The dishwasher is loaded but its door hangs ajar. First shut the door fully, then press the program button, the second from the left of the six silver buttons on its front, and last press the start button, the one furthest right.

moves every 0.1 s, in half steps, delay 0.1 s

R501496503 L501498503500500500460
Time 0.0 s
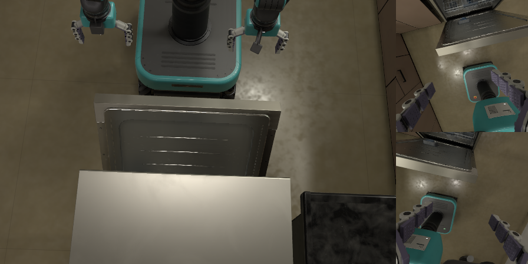C570 R450811425500600500400500503116e465719526 L553806419500600500400500502116e556719523

L498510504498500499460
L495530502496500500460
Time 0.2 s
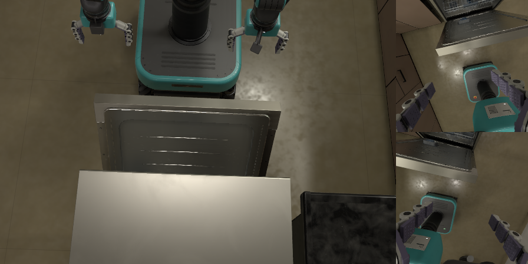C570 R450811425500600500400500502116e465719526 L553807419500600500400500502108e556719523

L490558502491500500460
L485582504488500501460
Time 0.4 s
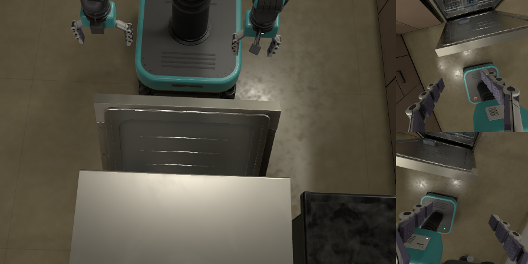C570 R450811425500600500400500502116e465719526 L552813419500600497400500502076e556719523

L480602506485500500460
L477614507482500501460
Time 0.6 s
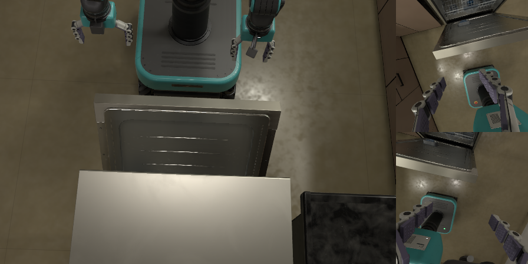C570 R450811425500600500400500502116e465719526 L550823419500600492400500502049e556719522

R499498502 L476620509482500501460
L477620512482500501462
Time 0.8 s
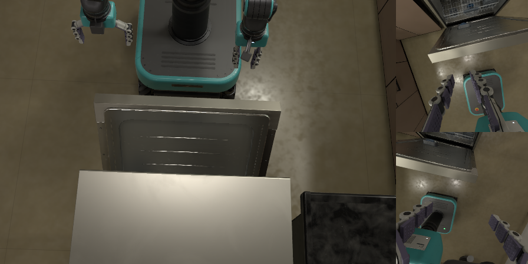C570 R450811425500600500400500502116e465719526 L548832420500599488400500502022e555720519

L475620511482500501500
R502498501500500500460 L475620511482500501500
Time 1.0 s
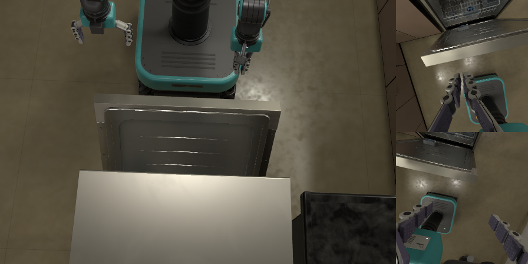C570 R450811425500600500400500502116e465719526 L546846421500598481400500502000e554722515

R501502492496500500460 L474618508484500502500
R501510478487500501460 L474616504485500500500
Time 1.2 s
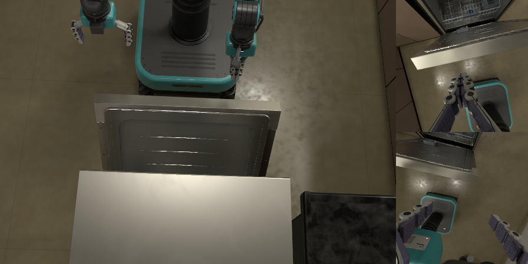C570 R450812424500600499400500502096e465719526 L543857421499597475400500502000e553725508

R499520462478500501460 L473606497487500501500
R500528452471500500460 L476594489487500501500
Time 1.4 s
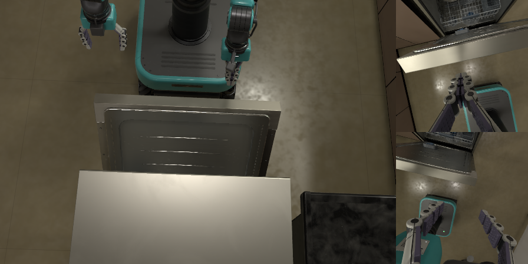C570 R450814420500600491400500502073e465719526 L541867421500596471400500502000e551729499

R501536445467500500460 L480574476488500501500
R500542441464500501460 L485554460489500500500
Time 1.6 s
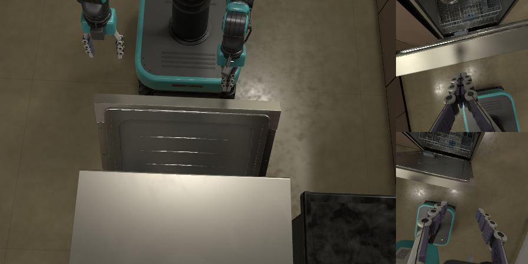C570 R450817417500599484400500502041e465719526 L540872419499595468400500502000e549734492

R500544441464500501460 L491528448487500501500
R500546441464500501500 L494502440482500501500
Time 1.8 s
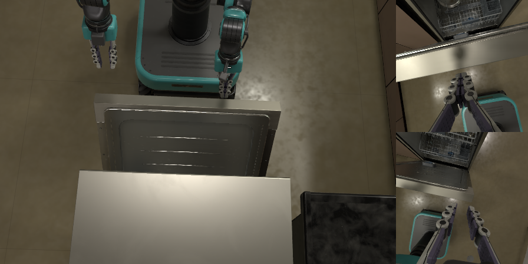C570 R450821411499596473400500502013e465719524 L539876415500594465400500502000e547738488

R501548444462500501500 L497480435475500502500
R501550445462500501500 L497468424469500501500
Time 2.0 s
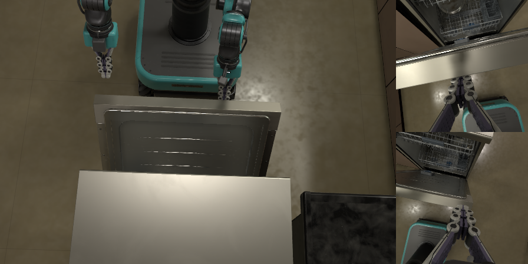C570 R450826406499593463400500502000e464720522 L538875409499591458400500502000e547739487

R500552443462500501500 L498464413464500501500
R500554443464500501500 L499464405461500500500
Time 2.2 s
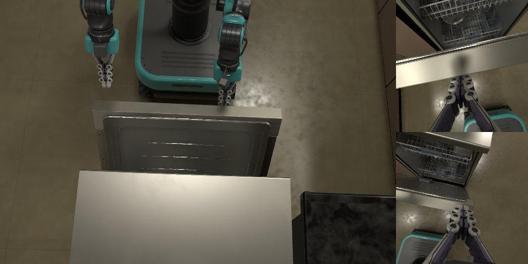C570 R450831401499588452400500502000e464721518 L538872402499586449400500502000e547740486

R501554444464500501500 L499466401458500501500
R501554445464500501500 L498468398456500500500
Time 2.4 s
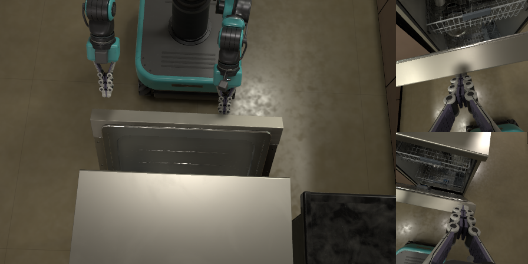C570 R450836395498582443400500502000e463724512 L538870393499579439400500502000e547741484

R501552445464500501500 L499470396455500502500
R499552445464500501500 L499474396455500502500
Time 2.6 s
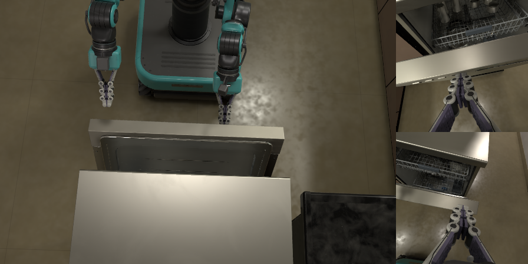C570 R450842389498573432400500503000e462727506 L537867381498567426400500502000e547745481

R500552443465500500500 L499476394455500502500
R500552443465500500500 L499480394456500500500
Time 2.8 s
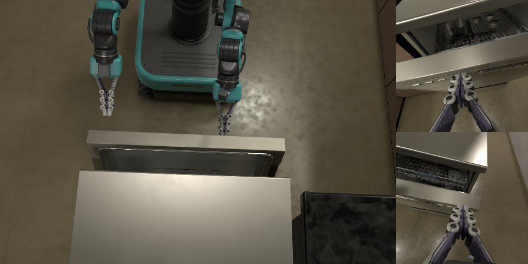C570 R450846385498567426400500503000e461732498 L537865374498560420400500502000e547749477

R500552441465500500500 L499484401461500500500
R500550441464500501500 L498488411467500500500
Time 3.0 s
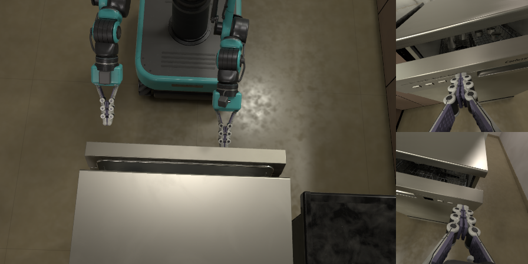C570 R450852378498557418400500503000e460739489 L537864363498546411400500502000e546755473

R500544441466500502500 L499490425475500502500
R499536445471500502500 L498490436484500502500
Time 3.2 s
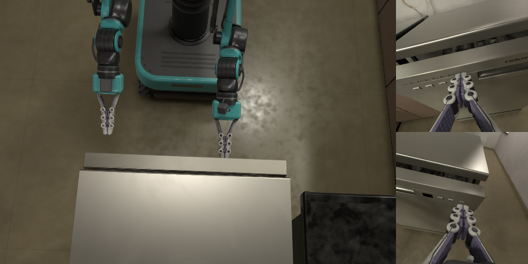C570 R450856373498550413400500503000e459746482 L537864357498541409400500502000e546760470

R499528453476500500500 L499492449
R500518465482500501500 L499492458496500500500
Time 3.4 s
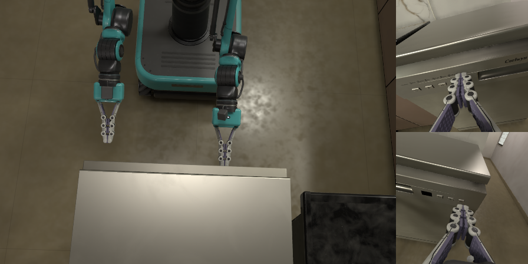C570 R450859368498541409400500503000e458753476 L537863351498538407400500502000e546763468

R501510478488500501500 L499494473
L499496487
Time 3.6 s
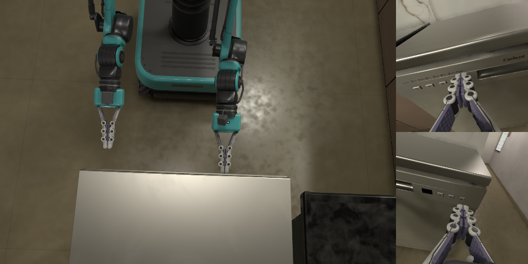C570 R450860366497538408400500503000e458757474 L537863349498537407400500502000e546764468

R501498498498500499500
hold
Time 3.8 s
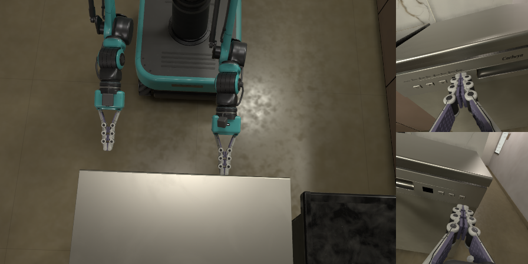C570 R450861366498538407400500503000e458758473 L537863348498537407400500502000e546764467

hold
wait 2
L501496503
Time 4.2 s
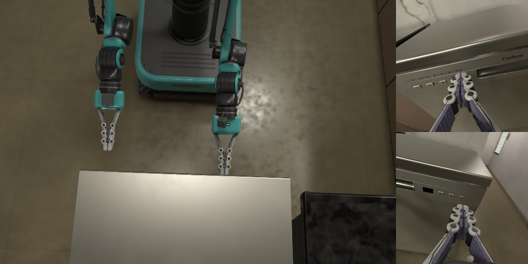C570 R450861366498538407400500503000e458758473 L537863348498537407400500502000e546764467

R501492503 L501494503
L501492503
L501494503
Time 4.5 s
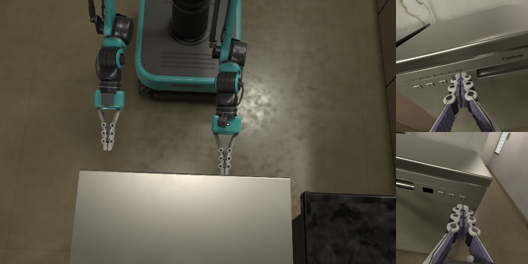C570 R450860366498538407400500503000e458757474 L537862349498537407400500502000e546764468

hold
hold
L516502509
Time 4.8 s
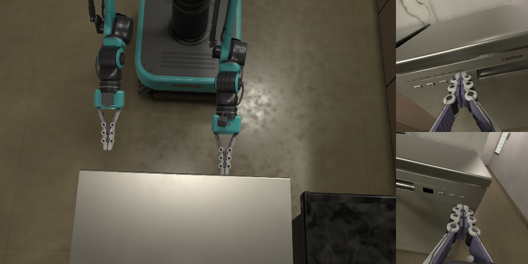C570 R450860366498538407400500503000e458757474 L537863349498537407400500502000e546764468

L533506519
L555512523
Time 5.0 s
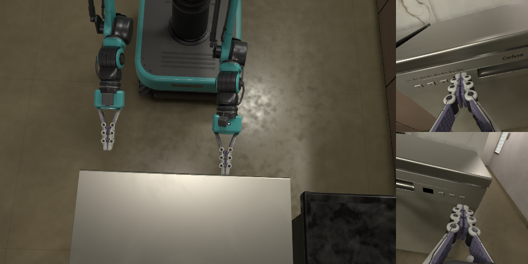C570 R450860366498538407400500503000e458757474 L540864350498537407400500502000e547764467

L570518521
L577522513
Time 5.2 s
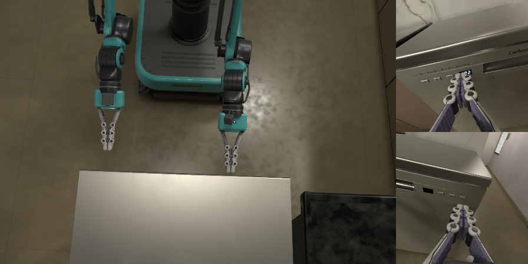C570 R450860366498538407400500503000e458757474 L545865352498537407400500502000e551764467

L579522505
L567516493
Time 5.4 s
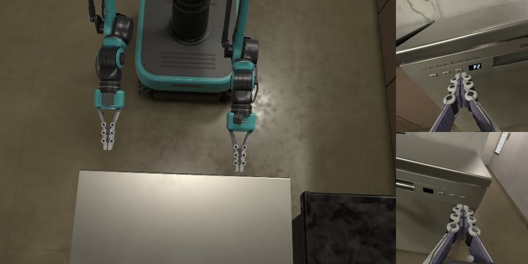C570 R450860366498538407400500503000e458757474 L552867352498537407400500502000e555766466

L549512478
L528506471
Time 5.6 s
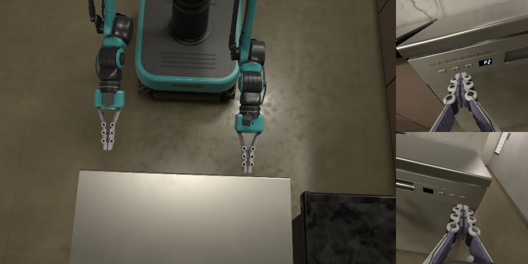C570 R450860366498538407400500503000e458757474 L557869351498537407400500502000e558768465

L512500468
L502496472
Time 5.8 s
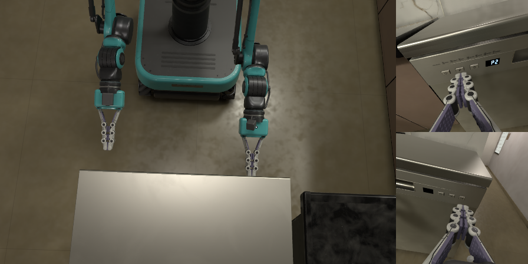C570 R450860366498538407400500503000e458757474 L558869348498537407400500502000e559769464

L500496476
hold
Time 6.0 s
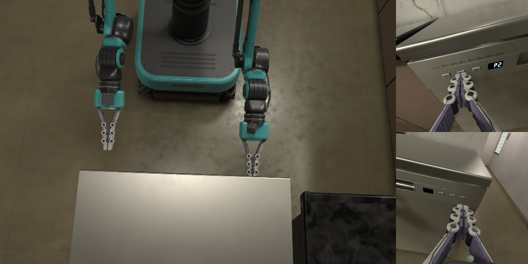C570 R450860366498538407400500503000e458757474 L558869345498537407400500502000e559770464

hold
L501496494
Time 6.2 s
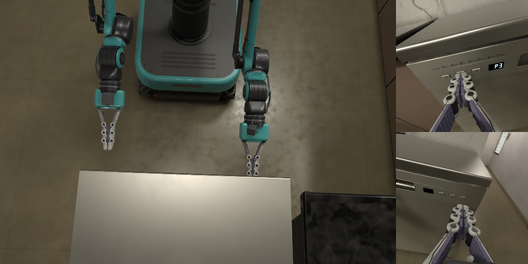C570 R450860366498538407400500503000e458757474 L558869345498538407400500502000e559770464

R499498502
hold
R500498500 L500496496
R499506487 L500496511500500500500
R499518469 L500494529502500501540
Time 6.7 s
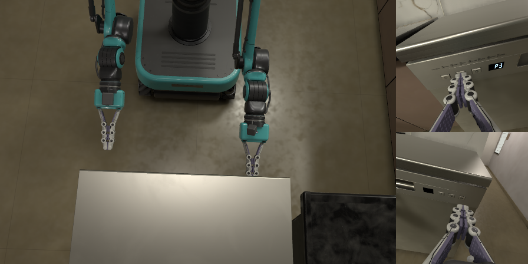C570 R450860365498538407400500503000e458758473 L558869346498538407400500502000e559770464

R499532453 L502486558504500500540
R499538445 L503478580509500500540
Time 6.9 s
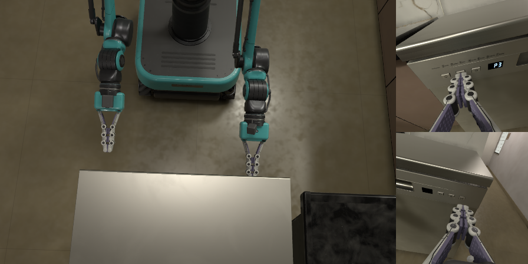C570 R450863361498538407400500503000e458761471 L558869349498539408400500502006e559768465

R498534446 L503466600513500499540
R498524451 L502454606520500500540
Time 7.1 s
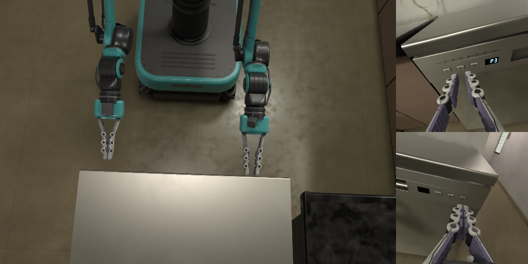C570 R449867356498538407400500503000e458766469 L559866358498542409400500502046e559761468

R499512458 L503444605520500500540
R500504465 L503440596518500499540
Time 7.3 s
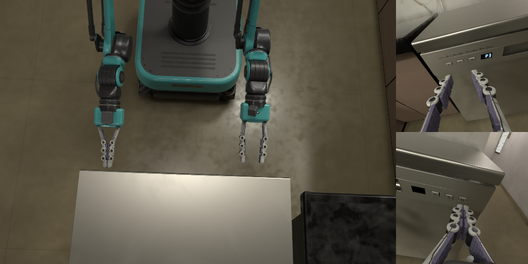C570 R449869352498538407400500503000e458769467 L559862367498548412400500502056e559753474

R501498470 L503444580513500499540
R500496476 L501454562507500499535
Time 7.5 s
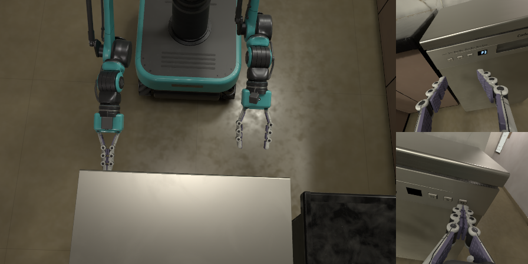C570 R449869349498538407400500503000e458770467 L559857375498552414400500502081e559745480

R500496485 L501470538
R499496493
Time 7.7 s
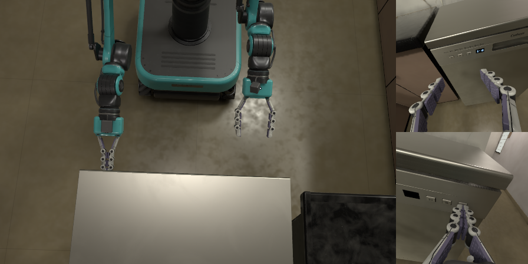C570 R449869348498538408400500503000e458770467 L559854379498553415400500502093e559742483

R501496507
R501494527500500500540
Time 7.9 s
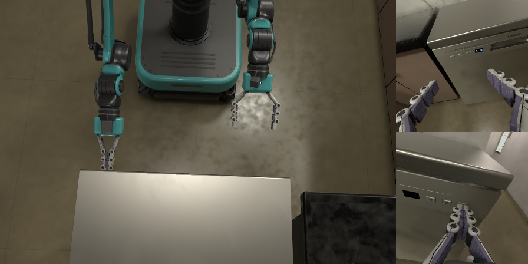C570 R449869348498538408400500503000e458770467 L559853380498553415400500502116e559741484

R500486557504500500540
R502478582509500500540
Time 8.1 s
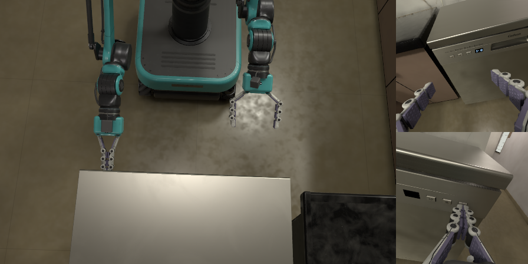C570 R449869352498539408400500503004e458768468 L559854379498553415400500502116e559741484

R501464599515500500540
R503454605520500500540
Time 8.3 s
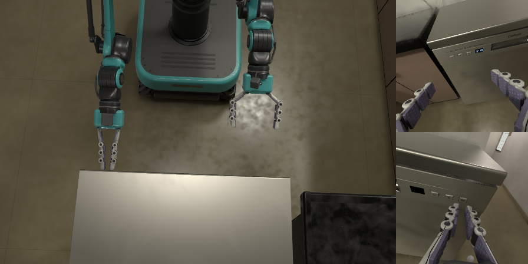C570 R450866360498542409400500503040e458762471 L559854379498553415400500502116e559741484

R501444604520500500540
R502440597518500499540
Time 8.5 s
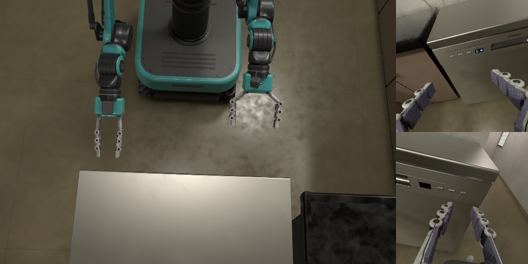C570 R450863367498547412400500502053e458753476 L559854379498553415400500502116e559741484

R500444581512500499540
R501454562507500499532
